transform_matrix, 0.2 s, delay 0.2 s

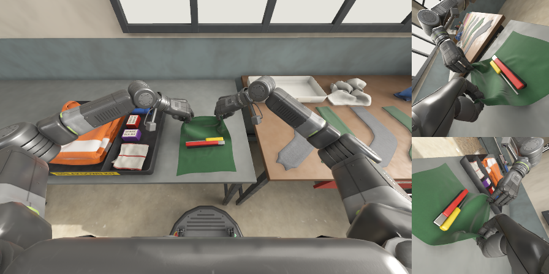R 529 -79 92, 32 -1 -95, 0 100 -1, 0, tips 18 52 119, 21 60 126, 4 51 124, -13 50 122, -28 52 109. L 510 99 94, 32 1 -95, -9 100 -3, 0, tips 14 -49 120, 22 -56 125, 4 -58 126, -12 -50 122, -28 -53 109. Base. Head 0 52. Camera 92 0 560, 57 0 -82, 0 -100 0
right matrix: -0.947 -0.004 0.322 0.529 -0.006 1.000 -0.005 -0.079 -0.322 -0.007 -0.947 0.092; gripper: 0.000; thumb: 0.018 0.052 0.119; index: 0.021 0.060 0.126; middle: 0.004 0.051 0.124; ring: -0.013 0.050 0.122; little: -0.028 0.052 0.109
left matrix: -0.942 -0.093 0.323 0.510 -0.096 0.995 0.006 0.099 -0.322 -0.025 -0.946 0.094; gripper: 0.000; thumb: 0.014 -0.049 0.120; index: 0.022 -0.056 0.125; middle: 0.004 -0.058 0.126; ring: -0.012 -0.050 0.122; little: -0.028 -0.053 0.109
base: 0.000 0.000 0.000
head: 0.002 0.908

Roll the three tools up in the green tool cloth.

right matrix: -0.900 0.001 0.437 0.496 -0.002 1.000 -0.007 -0.082 -0.437 -0.007 -0.900 0.107; thumb: 0.022 0.080 0.099; index: 0.019 0.032 0.113; middle: 0.005 0.042 0.119
left matrix: -0.894 -0.086 0.441 0.477 -0.093 0.996 0.005 0.097 -0.439 -0.036 -0.898 0.108; thumb: 0.021 -0.079 0.099; index: 0.020 -0.033 0.114; middle: 0.005 -0.044 0.119
